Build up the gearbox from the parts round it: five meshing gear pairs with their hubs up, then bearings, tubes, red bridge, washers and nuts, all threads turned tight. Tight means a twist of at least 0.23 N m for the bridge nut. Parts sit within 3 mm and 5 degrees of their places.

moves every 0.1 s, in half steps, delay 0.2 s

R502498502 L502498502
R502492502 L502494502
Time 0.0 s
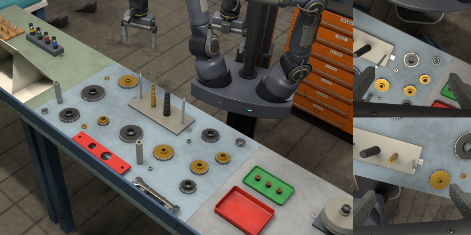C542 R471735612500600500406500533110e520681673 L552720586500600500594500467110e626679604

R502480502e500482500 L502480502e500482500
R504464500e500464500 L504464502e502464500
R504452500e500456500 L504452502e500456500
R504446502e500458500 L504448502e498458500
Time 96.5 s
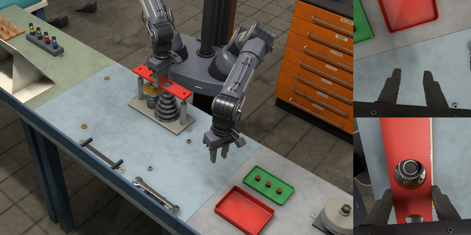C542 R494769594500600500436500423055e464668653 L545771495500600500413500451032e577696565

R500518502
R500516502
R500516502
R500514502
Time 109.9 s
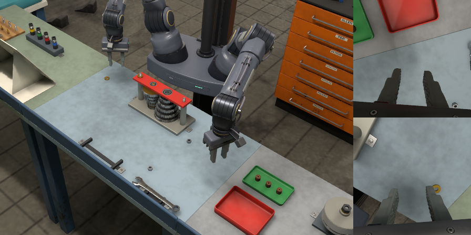C542 R441783640500600499400500501040e462665689 L545771495500600500413500451032e577696565

R453570545
R460556536
R472540528
R485520517
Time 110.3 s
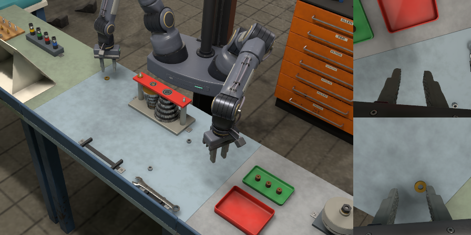C542 R431799650500600500400500501040e453668677 L544771495500600500413500451032e577696565

R496506508
R500500502
hold
hold
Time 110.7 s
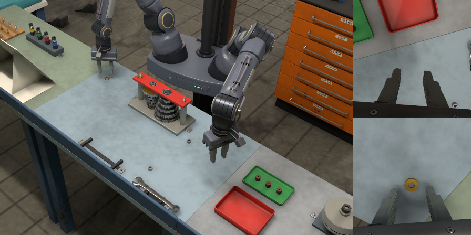C542 R428803653500600500400500501040e448671673 L544771495500600500413500451032e577696565

hold
hold
R502498500
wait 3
R502516502
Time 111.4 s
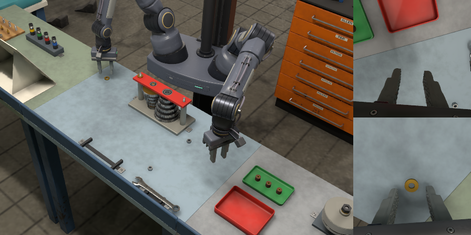C542 R428803653500600500400500501040e448671673 L544771495500600500413500451032e577696565

R502534504
R502538504
R502532504
R502516502500500500500
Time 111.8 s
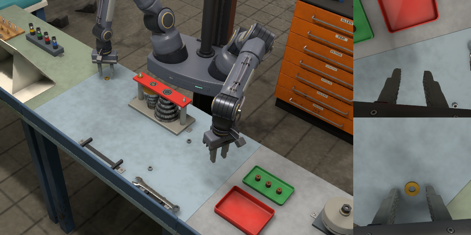C542 R428808653500600500400500501040e444673669 L544771495500600500413500451032e577696565

R502504502
hold
R502500502500500500460
hold
hold
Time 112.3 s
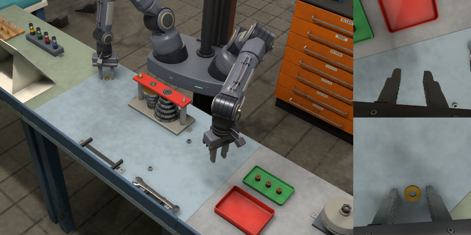C542 R428811653500600500400500501040e441676666 L544771495500600500413500451032e577696565

hold
hold
hold
R500496500
R502478500
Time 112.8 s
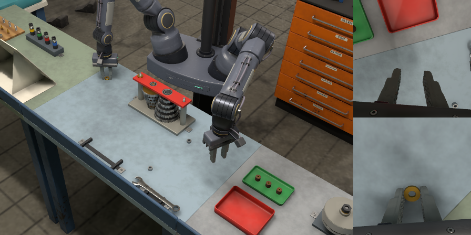C542 R428811653500600500400500501023e441676666 L544771495500600500413500451032e577696565

R510456499500504500500
R532436496500514500500
R553426489500524500500
R567422484500532500500
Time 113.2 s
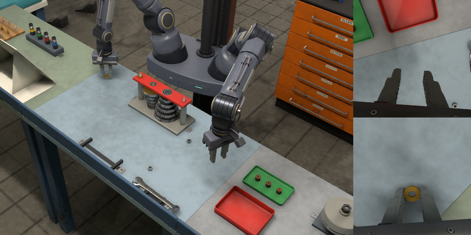C542 R429806653500600500400500502023e445673669 L544771495500600500413500451032e577696565

R575424481500536500500
R577428477500536500500
R579430473500538500500
R580438465500538498500
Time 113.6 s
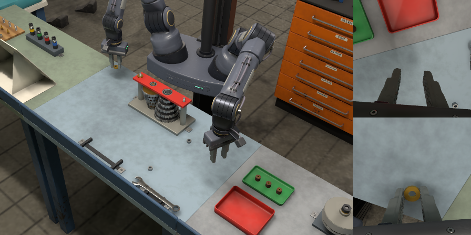C542 R442790649500600500403500524023e461665687 L545771495500600500413500451032e577696565

R579446455500538498500
R579456443500540498500
R576466435500538498500
R574476427500536498500
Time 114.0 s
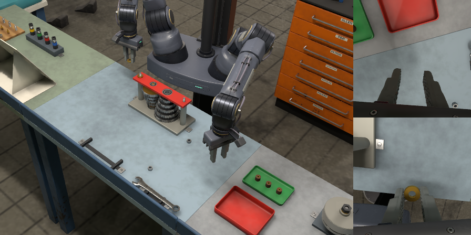C542 R459776641499600500414499550023e464667701 L544771495500600500413500451032e577696565

R573484421500538498500
R575488415498538498500
R573490415498536498500
R573490413498536498500
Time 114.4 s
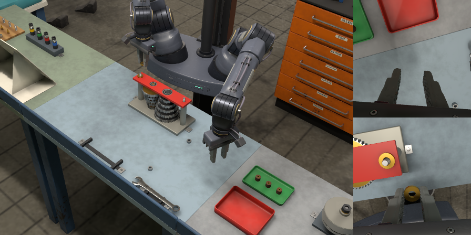C542 R475771626499600501432499573023e463665687 L544771495500600500413500451032e577696565

R571492416500536498500
R571492416500538500500
R573490415498538500500
R569490418498536498500
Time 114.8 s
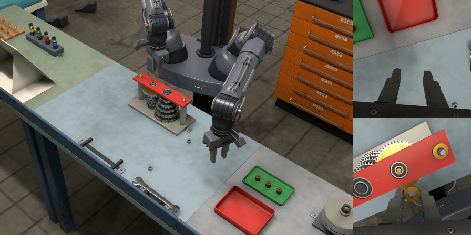C542 R491769607500600501454499589023e467664666 L545771495500600500413500451032e577696565

R569490418498536498500
R563492422498534500500
R562492426498532500500
R547492445498524500500
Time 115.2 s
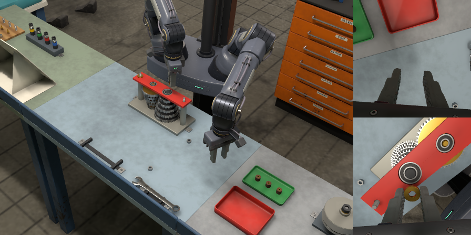C542 R506767588500600500481500598023e478666649 L545771495500600500413500451032e577696565

R528494466500516500500
R513496485500508498500
hold
hold
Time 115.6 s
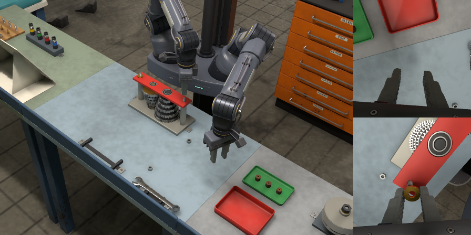C542 R517765575500600500500500600023e487670639 L545771495500600500413500451032e577696565

hold
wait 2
R496500504
hold
hold
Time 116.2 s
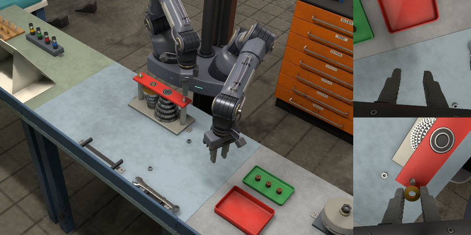C542 R517765575500600500501500600023e487671638 L545771495500600500413500451032e577696565

hold
R498514504
R498528504
R498530504
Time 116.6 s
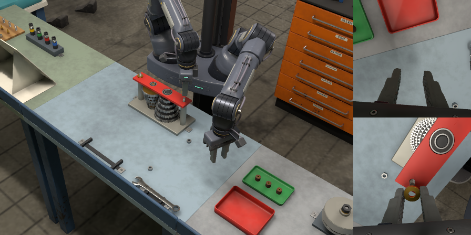C542 R517765575500600500501500600023e487671638 L545771495500600500413500451032e577696565

R498526502498500502500
R498524502
R500520504
R498518504
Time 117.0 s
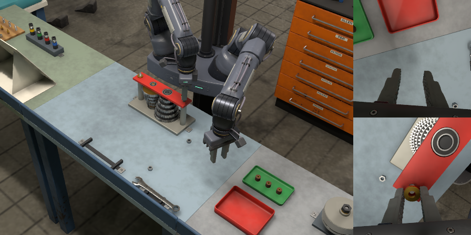C542 R517772575500600500501500600023e488672636 L545771495500600500413500451032e577696565

R498518502
hold
hold
hold
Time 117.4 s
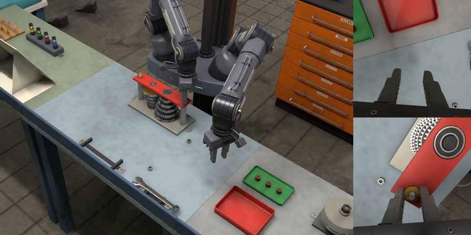C542 R517776575499600500501500600023e489673634 L545771495500600500413500451032e577696565

R498500504500500500514
hold
hold
hold
hold
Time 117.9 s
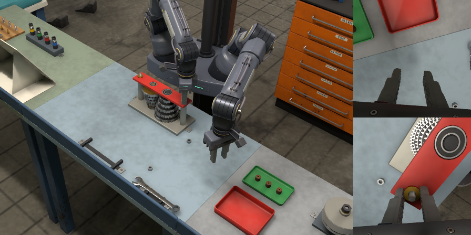C542 R517776575499600500501500600024e489673634 L545771495500600500413500451032e577696565

hold
R502488500500502500500
R506470498
R525472484500508500496
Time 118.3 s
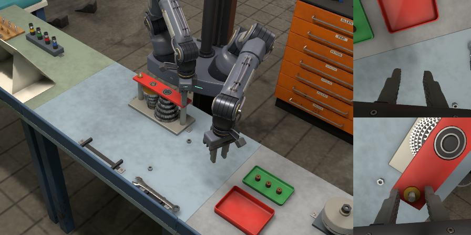C542 R516776575499600500501500600037e489673634 L545771495500600500413500451032e577696565

R552494467500520500500
R567522450500528500500
R565546442498532500500
R537566446498534498500
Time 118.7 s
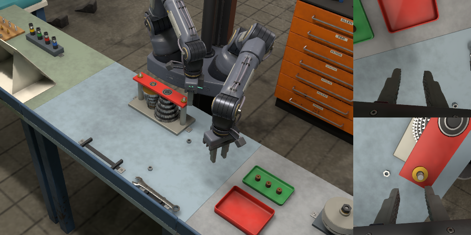C542 R525773569499600500512500599037e493674632 L545771495500600500413500451032e577696565

R503582452498534498500
R473586458498532500500
R462582466498528500500
R464568476498522498500
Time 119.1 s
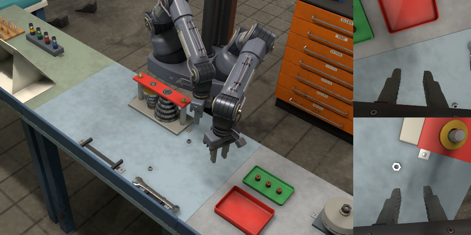C542 R530789557499600500536500593033e504686619 L545771495500600500413500451032e577696565

R473548484500516498500
R483526491500510500500
R492510498
hold
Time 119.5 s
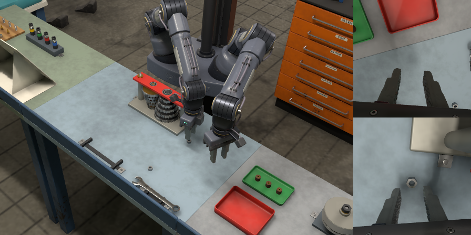C542 R523802552500600501550499587033e504696611 L545771495500600500413500451032e577696565

hold
hold
R500498502498506500500
R500498504498514500500
R500500504500522500500
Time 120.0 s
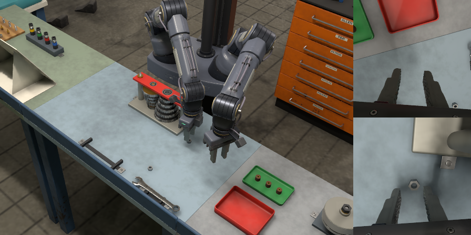C542 R523803552500600500551500586033e504697611 L545771495500600500413500451032e577696565

R498502504500530500500
R498502504500534500500
R500502506500534500500
R500502506498534500500
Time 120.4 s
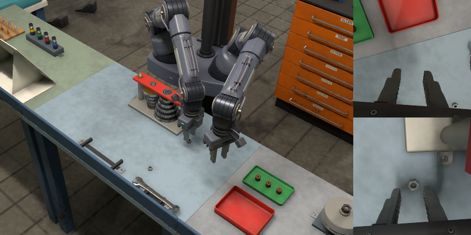C542 R523804552500600500564500577033e506696611 L545771495500600500413500451032e577696565

R498504504498532500500
R498510504500526500500
R500520504500518500500
R500526502e516518493
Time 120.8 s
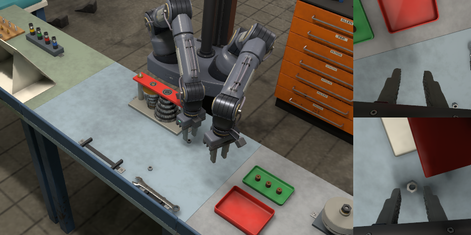C542 R523804552499600499582501558033e509696612 L545771495500600500413500451032e577696565

R498528504500502500500e513520491
R500518504
R498504502
hold
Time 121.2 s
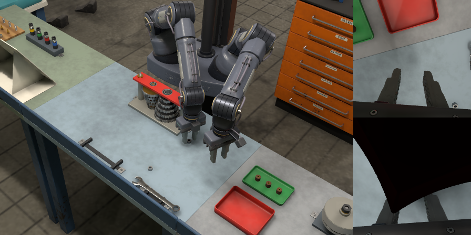C542 R523810553499600500586501551033e512700611 L545771495500600500413500451032e577696565

R498498502500500500467
hold
hold
hold
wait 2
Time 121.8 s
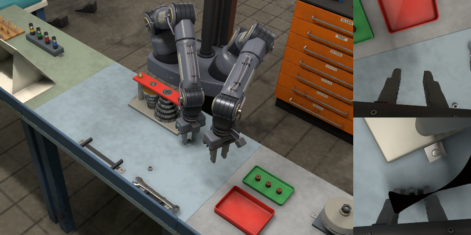C542 R523811552499600500586500551033e512700611 L545771495500600500413500451032e577696565

hold
hold
R500494502
R500480502
R498460502
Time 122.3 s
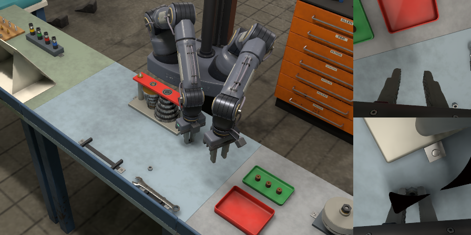C542 R523811552499600500586501551016e512700611 L545771495500600500413500451032e577696565

R494436504
R484418507500498500500
R461420512500492500500
R439428518500486500500
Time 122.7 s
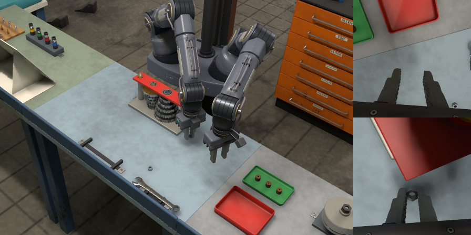C542 R523802552499600500586501551016e511695614 L545771495500600500413500451032e577696565

R425436521500486500500
R419438527500484500500
R424446541500484500500
R429450554500484500500
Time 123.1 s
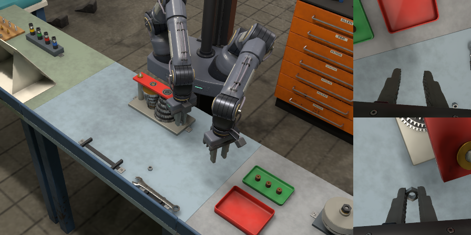C542 R511786555500600499582501558016e502684621 L545771495500600500413500451032e577696565

R436458568502482500500
R445468580502482500500
R451476585500484502500
R453478589500486500500
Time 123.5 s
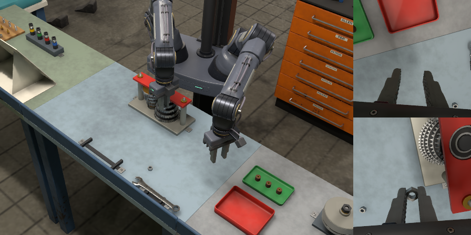C542 R495776567500600499573500568016e490674633 L545771495500600500413500451032e577696565

R455478589502484500500
R455478589502484500500
R455480591500486500500
R455480591500486500500
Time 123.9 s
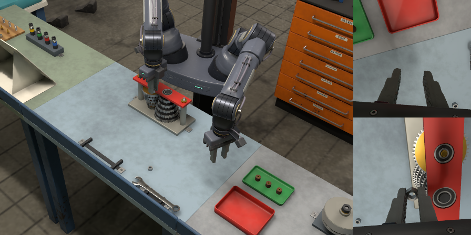C542 R485771586500600499564500577016e481666650 L545771495500600500413500451032e577696565

R459480585502484502500
R463482576502486502500
R471486558500490500500
R480490539500494500500
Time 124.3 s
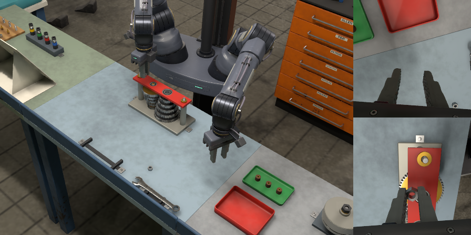C542 R475767605500600499555501583016e472662669 L545771495500600500413500451032e577696565

R491496519
hold
hold
hold
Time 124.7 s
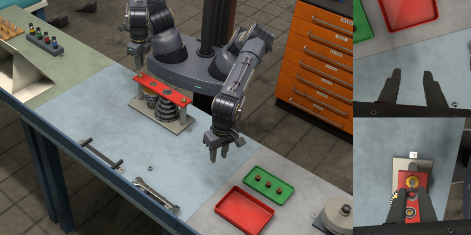C542 R471765614500600499550501586016e467663680 L544771495500600500413500451032e577696565

hold
hold
R502498502
hold
R502498502
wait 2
R500514502 L486506507500504500500
R498528502 L469516512500510500500
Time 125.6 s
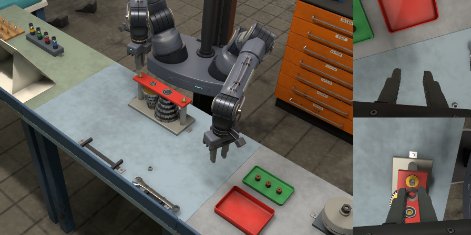C542 R471765613500600499551500586016e467663680 L545771495500600500413500451032e577696565

R498532502502500500500 L447528519500516500500
R500526504 L433534524500522500500
R500522504 L421538527500526500500
R500518504 L418542529500528500500
